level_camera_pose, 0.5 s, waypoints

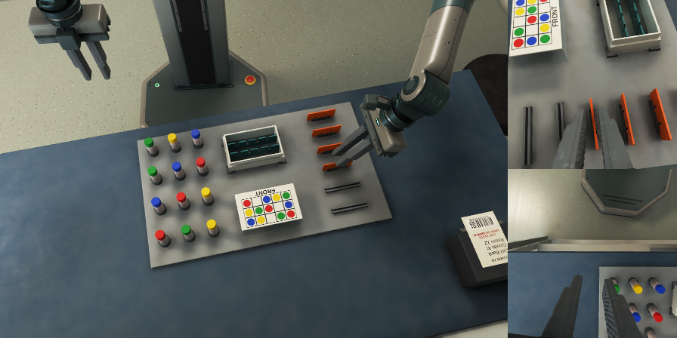R -336 737 569, 0 100 0, 100 0 6, 28. L 204 921 459, -49 87 -10, -20 0 98, 17. Base. Camera 1791, 0 91 42, 100 0 0
R416684392500600500600500506028 L551730365451587490480500598017 B500500500

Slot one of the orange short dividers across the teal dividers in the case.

L551735365451587490480500598017
